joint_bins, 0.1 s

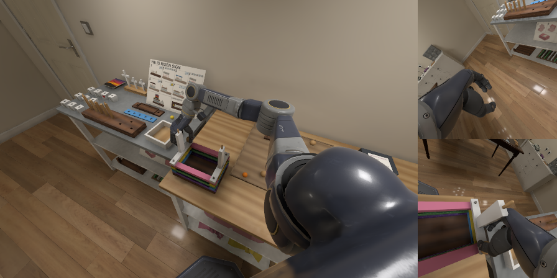R joints 41 80 -88 56 108 -77 -67, 566 -230 120, -8 -13 -99, 18 97 -15, 33, tips 20 23 124, 23 71 125, 6 70 125, -10 41 66, -21 39 60. L joints 87 56 -49 118 58 -102 12, 387 411 250, 0 0 -100, -99 -17 0, 32, tips 15 -23 124, 23 -70 125, 7 -70 125, -10 -40 66, -22 -39 59. Torso joints 608. Base. Head -34 46. Camera 100 -44 650, 57 -39 -72, -56 -83 0

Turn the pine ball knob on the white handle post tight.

128 128 128 128 128 128 128 78 126 128 128 128 128 128 128 128 128 128 128 128 128 128 128 128 128 128 128 128 128 128 86 128 128 128 128 128 128 128 128 128 128 128 128 128 128 128 128 128 128 128 128 128
